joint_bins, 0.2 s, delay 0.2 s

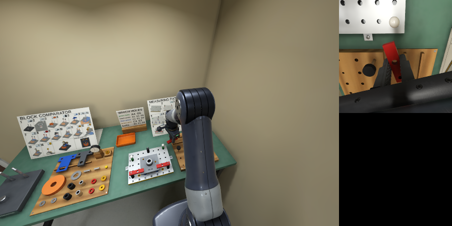R joints 2 40 89 -1 52 -108, 514 -18 66, 0 -2 -100, 96 29 -1, 19. Torso joints 545. Base. Camera 25 131 706, 76 -20 -61, -25 -97 0

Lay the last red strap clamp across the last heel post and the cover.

110 125 130 126 128 91 1 128 128 128 128
